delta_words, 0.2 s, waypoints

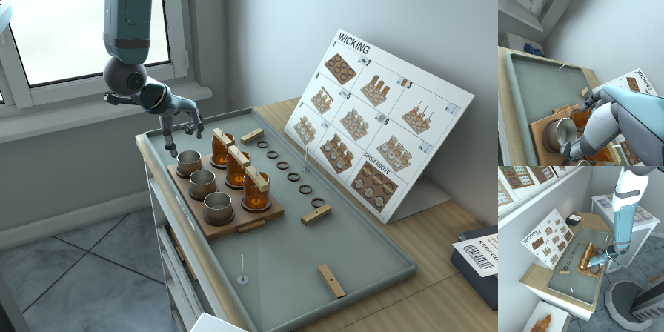R -140 530 829, 15 99 -6, 59 -4 81, 46, tips 15 3 123, 15 85 121, 6 44 75. Camera 627, 0 58 81, 100 0 0

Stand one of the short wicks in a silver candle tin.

R up 10 away 16 ccw 1 tipleft 1 close 16t501512483i501490486m500499501
